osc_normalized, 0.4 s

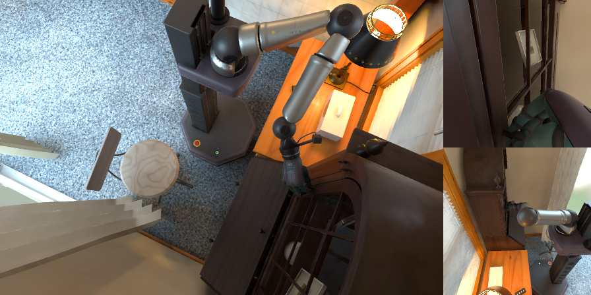R 508 -308 495, 70 -10 -71, 11 -96 24, 3, tips 16 38 124, 20 57 126, 3 54 124, -12 50 122, -28 53 109. Camera 263 -490 1492, -9 18 -98, 91 42 0

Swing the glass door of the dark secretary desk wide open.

[-0.362, -0.053, 0.006, -0.016, 0.028, 0.044, 1.00, 0.007, 0.005, -0.006, -0.004, 0.006, 0.007, -0.005, -0.006, 0.000, 0.000, 0.000, 0.000, 0.000, 0.000, 0.000]
